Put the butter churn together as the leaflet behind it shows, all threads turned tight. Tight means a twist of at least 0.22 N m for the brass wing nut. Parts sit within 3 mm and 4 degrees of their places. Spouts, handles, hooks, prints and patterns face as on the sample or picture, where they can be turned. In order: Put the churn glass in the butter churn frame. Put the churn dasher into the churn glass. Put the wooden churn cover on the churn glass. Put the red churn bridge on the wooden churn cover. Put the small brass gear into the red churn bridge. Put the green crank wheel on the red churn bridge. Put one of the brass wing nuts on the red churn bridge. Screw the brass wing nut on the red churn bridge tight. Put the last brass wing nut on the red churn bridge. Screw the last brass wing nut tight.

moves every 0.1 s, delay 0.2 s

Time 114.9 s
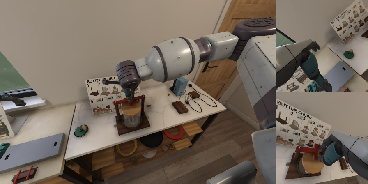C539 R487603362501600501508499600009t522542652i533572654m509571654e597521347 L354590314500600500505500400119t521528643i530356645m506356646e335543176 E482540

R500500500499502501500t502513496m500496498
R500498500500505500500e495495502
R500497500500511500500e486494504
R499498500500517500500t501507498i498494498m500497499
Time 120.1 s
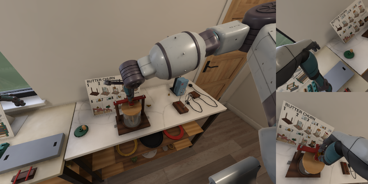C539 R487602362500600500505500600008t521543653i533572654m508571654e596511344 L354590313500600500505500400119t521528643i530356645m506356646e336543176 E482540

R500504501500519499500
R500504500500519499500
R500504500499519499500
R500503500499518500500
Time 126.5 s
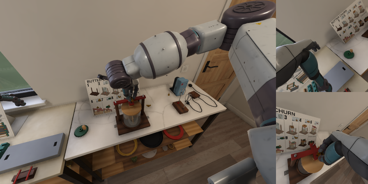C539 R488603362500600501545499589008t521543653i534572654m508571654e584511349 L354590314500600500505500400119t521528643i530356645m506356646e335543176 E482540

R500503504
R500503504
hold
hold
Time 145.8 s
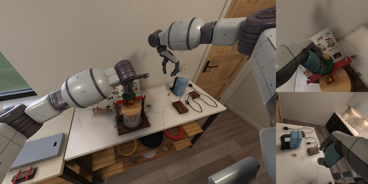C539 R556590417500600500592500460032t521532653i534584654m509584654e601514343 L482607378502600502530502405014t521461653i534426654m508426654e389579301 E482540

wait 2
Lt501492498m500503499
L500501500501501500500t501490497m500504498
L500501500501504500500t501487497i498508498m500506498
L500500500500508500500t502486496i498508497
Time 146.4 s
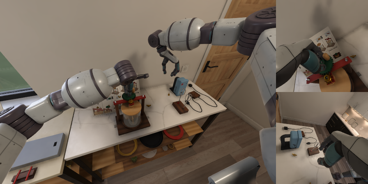C539 R556590417500600500592500460032t521532653i534584654m509584654e601514343 L482607378502600502530501405014t521461653i534426654m509426654e389579301 E482540

hold
Lt501487496
L501500500501501500500
hold
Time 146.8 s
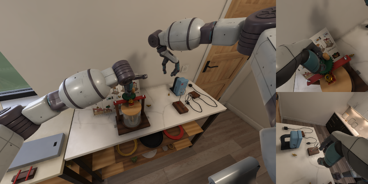C539 R556590417500600500592500460032t521532653i534584654m509584654e601514343 L482607378502600502523501403014t522461653i534426654m509426654e387579300 E482540

L500500500
hold
L500500500500504500500
L500500500500508500500
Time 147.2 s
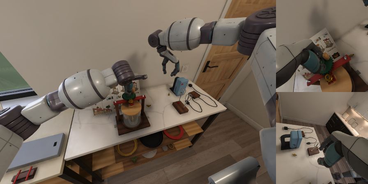C539 R556590417500600500592500460032t521532653i534584654m509584654e601514343 L482607378503600503523502403014t522461653i534426654m509426654e387579299 E482540

hold
L500500500500503500500
hold
hold
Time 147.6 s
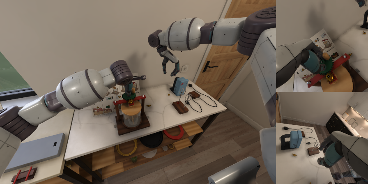C539 R556590417500600500592500460032t521532653i534584654m509584654e601514343 L482607378503600502516502401014t522460653i534426654m509426654e385579298 E482540

L500500500500496500500
L500500500500493500500t500489497i499508498m500505498
L500500500500494500500t500490498i499507498m500504498
Lt500491498
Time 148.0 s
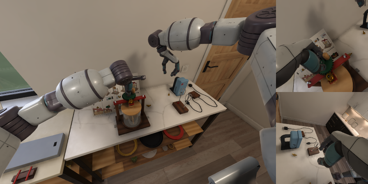C539 R556590417500600500592500460032t521532653i534584654m509584654e601514343 L482607378503600502518502402014t522461653i534426654m509426654e386579299 E482540

hold
L500500500i499506498
L500500500501499500500t500492498m500503499
L500500500501497500500
L500500500500495500500
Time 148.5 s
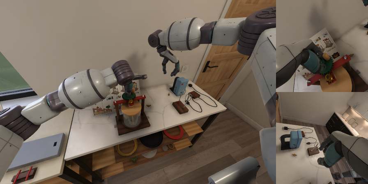C539 R556590417500600500592500460032t521532653i534584654m509584654e601514343 L482607378502600502522502402014t521461653i534426655m509426654e387580299 E482540

L501500500500496500500t501492498
hold
L500500500
hold
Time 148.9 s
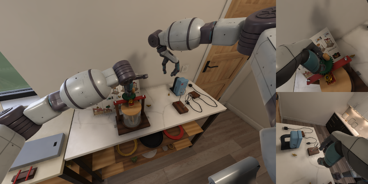C539 R556590417500600500592500460032t521532653i534584654m509584654e601514343 L482607378502600503527502404015t521461653i534426654m509426654e388580300 E482540

L500500500500499500500
L500500500500497500500e501497502
L500500500500496500500
hold
hold
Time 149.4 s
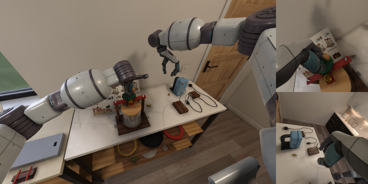C539 R556590417500600500592500461032t521532653i534584654m509584654e601514343 L482607378502600503529502404015t521461653i534426654m509426654e388579300 E482540

L500499500
Lt501494499i499504499
Lt500498500i500501500m500501500
Lt499500500i500499500m500499500
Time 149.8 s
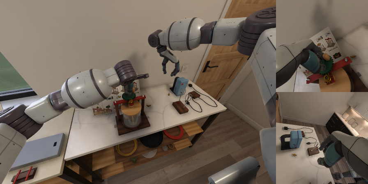C539 R556590417500600500592500460032t521532653i534584654m509584654e601514343 L482607378502600503531502405015t521461653i534426654m509426654e389579301 E482540

Lt500500499
Lt500501500i500499500m500499500
Lt500501500i500499500m500499500
Lt500503500i500497500m500497500
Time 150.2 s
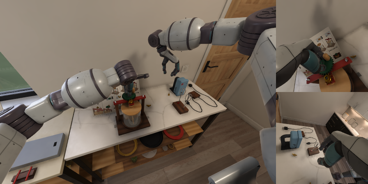C539 R556590417500600500592500460032t521532653i534584654m509584654e601514343 L482607378502600503531502405018t521463653i535425655m509424655e389579301 E482540

Lt500506500i500492500m500492500
Lt501507500i499490500m500491500
Li499493500
Lt501502500
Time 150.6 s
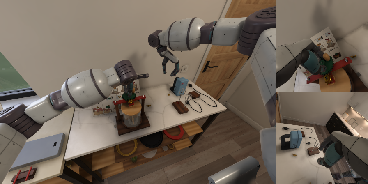C539 R556590417500600500592500460032t521532653i534584654m509584654e601514343 L482607378502600503531502405031t521468653i534417655m509417655e389579301 E482540

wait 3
Lt500495500i500504500m500504500
Lt500492500i500508500m500507500
Lt500489500i500510500m500510500
Lt500490500i500506500m500505500
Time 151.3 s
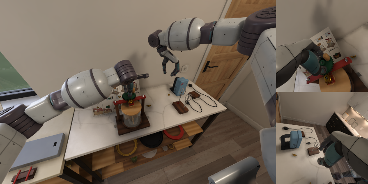C539 R556590417500600500592500460032t521532653i534584654m509584654e601514343 L482607378502600503531502405031t521468653i534416655m509416655e389579301 E482540

Lt500499500i500506500m500506500
Lt500499499i500502499m500501499
Lt500495498i499503499m500503499
Lt501490497i499503498m500503498
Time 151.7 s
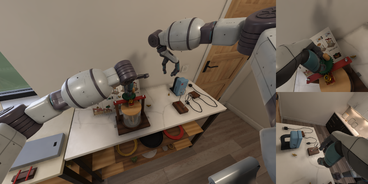C539 R556590417500600500592500460032t521532653i534584654m509584654e601514343 L482607378502600503531502405017t521462653i534425655m509424655e389579301 E482540

Li499504499
Lt501491498m500504499
Lm500504499
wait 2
L500500500500496500500t501487496i499507498m499506497
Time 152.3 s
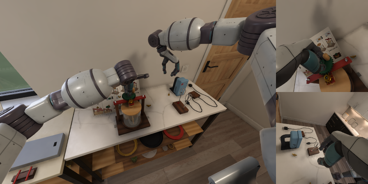C539 R556590417500600500592500461032t521532653i534584654m509584654e601514343 L482607378502600503531502405016t521460653i534424655m509424655e389579301 E482540

L500500500500493500500t502485496
L500500500500494500500i499508498m500507498
Lm500506498
hold
Lm500507497
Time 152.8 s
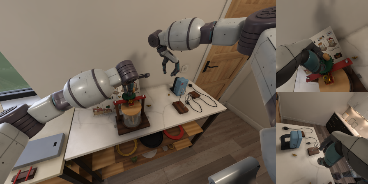C539 R556590417500600500592500460032t521532653i534584654m509584654e601514343 L482607378502600503537502407014t521460653i534425655m509425654e390580302 E482540

hold
L501500500500502500500t501488497i498507498m500506498
L501500500500503500500t501489497i499506498m500505498
L500500500500503500500
Lt501490497
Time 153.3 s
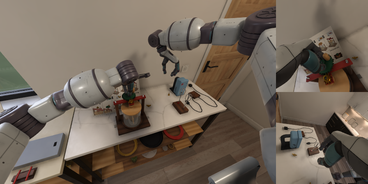C539 R556590417500600500592500460032t521532653i534584654m509584654e601514343 L482607378502600503536502407014t522460653i534425655m509425654e390580301 E482540

Li499505498m499504498
hold
Lt501490498
L500499500
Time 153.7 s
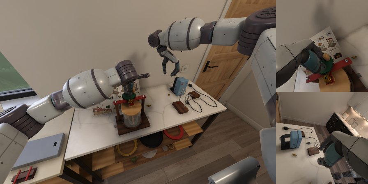C539 R556590417500600500592500460032t521532653i534584654m509584654e601514343 L482607378502600503534502406014t522460653i534425654m509425654e390580301 E482540

Lt501493498i499504499m500503499
Lt500498499i500501500m500501500
Lt500500499i500499500m500499500
Lt500501500
Li500499500m500499500
Lt500501500i500499500m500499500
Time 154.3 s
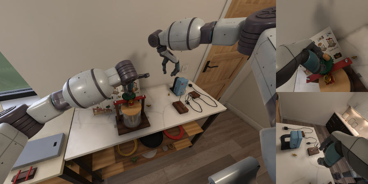C539 R556590417500600500592500460032t521532653i534584654m509584654e601514343 L482607378502600503534502406018t521462653i535424655m508423654e390580301 E482540

Lt500503500i500497500m500497500
Lt500506500i500493500m500492500
Lt500507500i499491500m500491500
hold
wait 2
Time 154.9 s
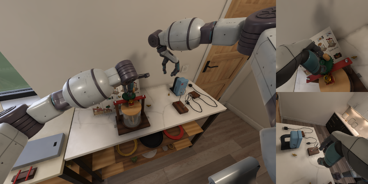C539 R556590417500600500592500460032t521532653i534584654m509584654e601514343 L482607378502600503534502406033t521469653i534416655m508415654e390580301 E482540

Lm501500500
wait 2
Rt500498501i500502501m500499500
Rt500489502i498513503m499491495
Rt500477503i496529503m498474473
Rt500464500i493533500m499473454
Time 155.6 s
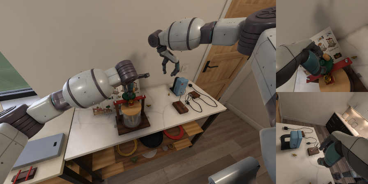C539 R556590417500600500592500460036t521528654i533589656m508582653e601514343 L482607378502600503534502406036t521470653i534414655m509414654e390580301 E482540

Rt501466497i494528496m498485453
Rt500478496i494519495m500495469
Rt500490497i494509496m502499486
Rm501499494
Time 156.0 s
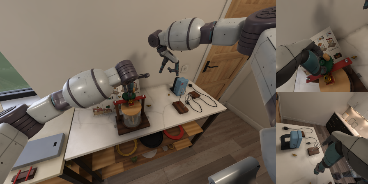C539 R556590417500600500592500460080t522490653i526624655m507556599e601514343 L482607378502600503534502406036t521470653i534414655m509414654e390580301 E482540

hold
Rt500505501i499499500
R501501501t500509501i499496500 L500496500
R501502502t500512501i499494500 L500491500
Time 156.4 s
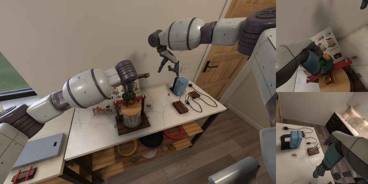C539 R556590417500600500592500460081t521488652i522624655m508555593e601514343 L482607378502600503534502406036t521470653i534414655m509414654e390580301 E482540

R503504503t500511500i500494499 L500481500
R504505504t500511500i500496498 L499473500e500484506
R506508506499500499500t500511500 L494466500e497479505
R507510507t500511500i500496499 L487463501e493478502
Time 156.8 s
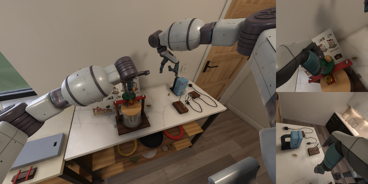C539 R557591418500600500592500460061t522502653i522613656m508555593e601514343 L482600378502600503534502406036t521470653i534414655m509414654e390576302 E482540

R508512509t500511500i500493500 L476465502
R509513511500500499500t500511500i500490500 L466471502499500500500
R510514511500500498500t500511500i500490500 L454480502
R510514511500500498500t500510500i500489500 L447486503499500501500e466491477
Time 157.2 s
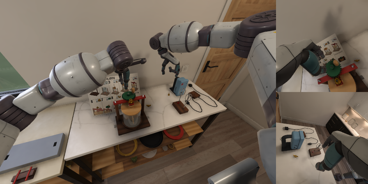C539 R561596421501600499592498461044t522516653i522605655m508555593e599517344 L473586378502600503534502406036t521470653i534414655m509414654e384569301 E482540

R510513511t500508500i500489500 L441490504e464492472
R509514511500500499500t500508500i501489500 L441492503e465493470
R509515511500500498500t500508500i501489500 L440493503e467495469
R509516510t500508500i501489500 L440493503499500500500e469495470
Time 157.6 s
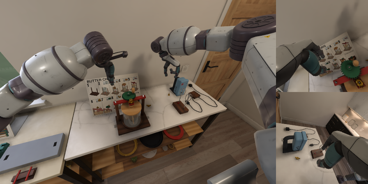C539 R565602426503600498592496460026t522527653i522592655m508554593e598520346 L451581379501600502534502406036t521470653i534414655m509414654e371566290 E482540

R509517509t500499500i500498500 L440493504e472495470
R509517509500500499500t500503499i500495499m500500498 L441492504e474494471
R508517509t500500501i500498500m500500499 L441492503500500501500e477494471
R507518507500500499500t500503500i500496500 L440493503499500501500e479495472
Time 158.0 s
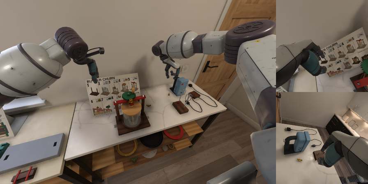C539 R569608430505600498592495460017t521532653i523583655m508555593e595524348 L427578380501600501534501406036t521470653i534414655m509414654e359563278 E482540

R506517507500500499500t500503500m500500501 L442493503e481494474
R506519507 L445494503
R506521506500500499500t499500500i500500501 L452495503
R506518507500500499500t500499500i500501500 L461495503
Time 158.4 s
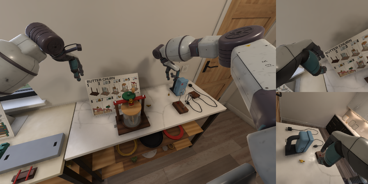C539 R571616433506600497592493461011t522535653i523580655m508554593e592529350 L403576381501600500534500406036t521470653i534414655m509414654e351561268 E482540

R506518507t500503499i500496499m500500499e491508504 L473496502500500501500
R507520507500500499500t500502500i500499499m500500501 L483498501
R506519506m500500501 L492498500
R506519506500500499500m500500501
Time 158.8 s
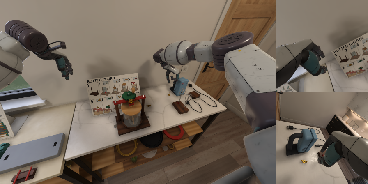C539 R574624436507600496591492460009t522537653i523578654m508554593e589533351 L391574382500600500534500406036t521470653i534414655m509414654e348561263 E482540

R505518506i500501501
R504519505m500500499 L500500500
R503518503500500499500
R502518502
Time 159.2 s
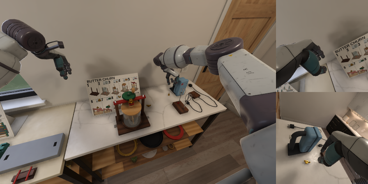C539 R576631438508600496591491460010t521537653i523580655m508554593e586538352 L390574382500600500534500406036t521470653i534414655m509414654e348560263 E482540

R501516502
R501514501
R501511500
R500509500
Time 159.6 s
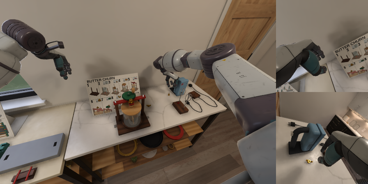C539 R577638438509600496591490460010t521537653i523580655m508554593e584543353 L390574382500600500534500406036t521470653i534414655m509414654e348561262 E482540

R500507500
R500505500e497499501
Re498497500
hold
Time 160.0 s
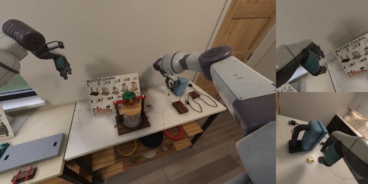C539 R577641438509600496591490460010t521537653i523580655m508554593e583545353 L390574382500600500534500406036t521470653i534414655m509414654e348561263 E482540

hold
hold
hold
hold
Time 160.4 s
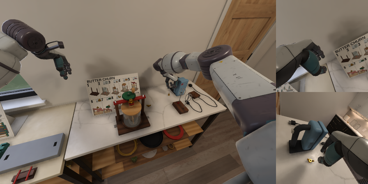C539 R577641439509600496591490460010t521537653i523580655m508554593e583544354 L390574382500600500534500406036t521470653i534414655m509414654e348561263 E482540

R500506500
R500514501500501500500
R499527501500503500500
R499535502500504500500
R500541502500504500500
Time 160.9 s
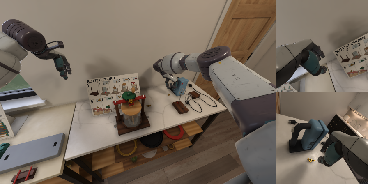C539 R577645439509600496591490460010t521537653i523580655m508554593e580548354 L390574382500600500534500406036t521470653i534414655m509414654e348561263 E482540

R500539502
R500531501
R500522499e488514500
R501513499e492507500
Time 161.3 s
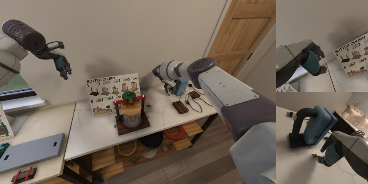C539 R577661439508600495589490456010t521537653i523580655m508554593e573561354 L390574382500600500534500406036t521470653i534414655m509414654e348560262 E482540

R500506500e496504500
Re499505501
hold
R501506500t500498501
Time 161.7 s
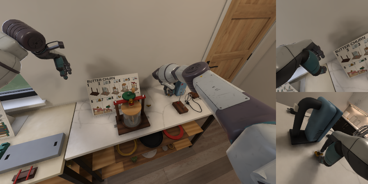C539 R576665440508600496589491456009t521538653i523580655m508554593e572563355 L390574382500600500534500406036t521470653i534414655m509414654e348561263 E482540

hold
R501505500
R501501500t500497501
R501497500t500499501i500497500
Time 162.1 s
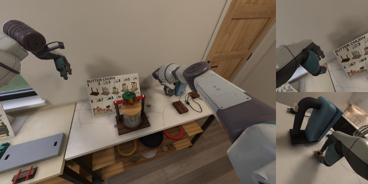C539 R576664440508600497589492456009t521538653i523580655m508554593e572562355 L390574382500600500534500406036t521470653i534414655m509414654e348561263 E482540

Rt500504501i501494500
R500497500t500505500i501494500
Rt500507500i501493500
Rt500507500i501494500
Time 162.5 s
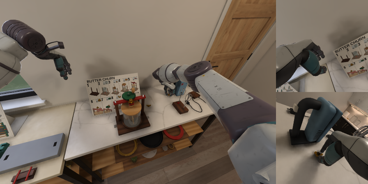C539 R576664439508600496589491456006t522539654i524576655m508554593e573561354 L390574382500600500534500406036t521470653i534414655m509414654e348560262 E482540

Rt500506500i501494500
Rt500506499i501494499
Rt500503499i500497499
Rt501508497i501492497m500500498
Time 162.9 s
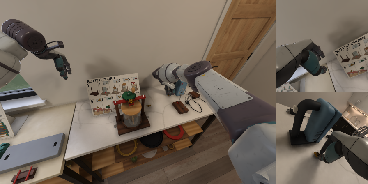C539 R577663439508600496589491456000t522547654i525569656m508554593e573561355 L390574382500600500534500406036t521470653i534414655m509414654e348561263 E482540

Rt501514495i502486495m500499496
Rt502517494i503483494
Rm500500496
Rm500500496
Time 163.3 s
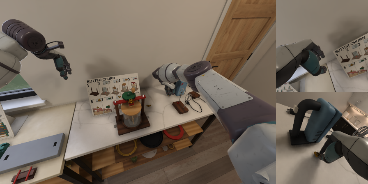C539 R576663439508600496589491456000t521548653i525567655m508554590e573561354 L390574382500600500534500406036t521470653i534414655m509414654e348560263 E482540

Rm500500496
Rm500500496
R500500500
R500496500m500500496
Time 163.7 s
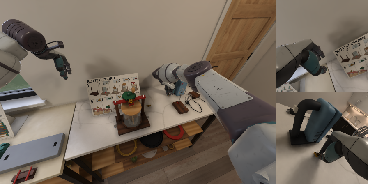C539 R576663439508600496589491456000t521548653i526566655m508554585e573561354 L390574382500600500534500406036t521470653i534414655m509414654e348561263 E482540

R500491500
R498485499500499500500m500501497
R496482497500497500500
R493478495500493500500
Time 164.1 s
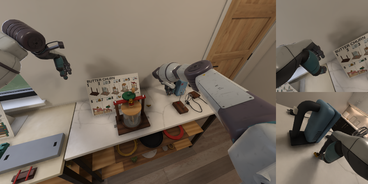C539 R576661439508600496589491456000t521548653i526566655m509554581e575559354 L390574382500600500534500406036t521470653i534414655m509414654e348560262 E482540

R490475493500490500500e519470499 L500500500
R487473491500488500500e519467497
R483474489499485500500e522473495
R480477487499482500500e526480493
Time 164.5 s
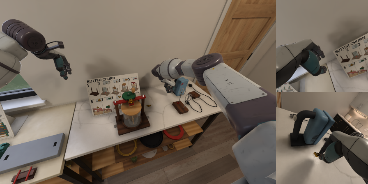C539 R573652437509600497593490466000t521548653i526566655m509555580e582547354 L390574382500600500534500406036t521470653i534414655m509414654e348560263 E482540

R479481486499480500500
R478481487500480500500
R477479487500480501500
R478481485500480501500
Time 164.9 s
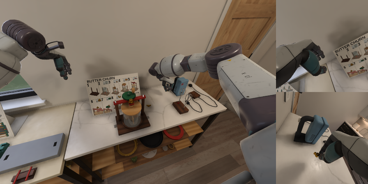C539 R565642432510599499599490491000t521548653i526566655m509555579e592538350 L390574382500600500534500406036t521470653i534414655m509414654e348560262 E482540

R478482485500479500500
R478481486500479500500e518490491
R478481486499480500500t503516495m500501499e519494491
R479481486499480500500e518492491
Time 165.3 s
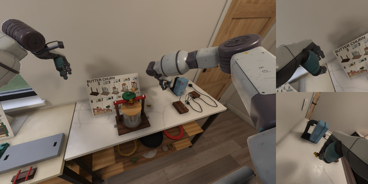C539 R556634426510599502598490520000t521548653i526566655m509555579e599532347 L390574382500600500534500406036t521470653i534414655m509414654e348560263 E482540

R479483485500480500500e514488492
R478481486500479501500e514485491
R478480486500479501500
R478482485499480500500
